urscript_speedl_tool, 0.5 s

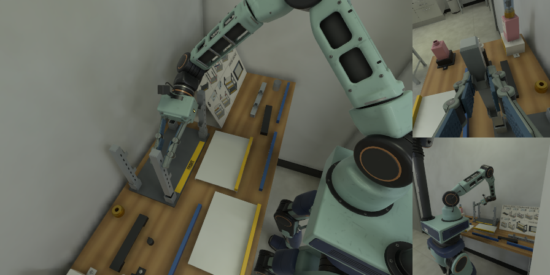R -135 520 339, -29 43 -85, -95 1 33, 21. Base. Camera 1564, -2 79 62, 100 3 0

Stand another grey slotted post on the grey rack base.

speedl(in_tool([-0.022, 0.000, 0.011, -0.02, 0.01, 0.00]), a=5)
rq_move(255)
set_base([0.000, 0.000, 0.000])
